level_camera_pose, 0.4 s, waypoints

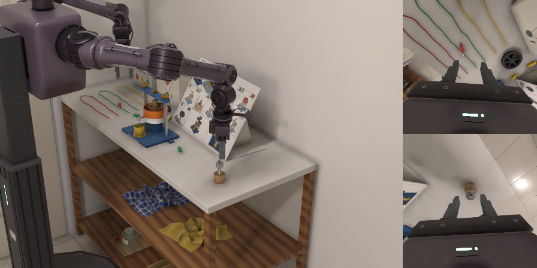R 71 923 1747, -1 100 0, -3 0 -100, 46. L -345 889 2417, 0 100 0, 99 0 -17, 48. Base. Camera 1040, 0 44 90, 100 0 0
R518731687499600500497500400046 L414722854500600500599500483048 B500500500

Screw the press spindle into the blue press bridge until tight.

R516742686501600500496500400046
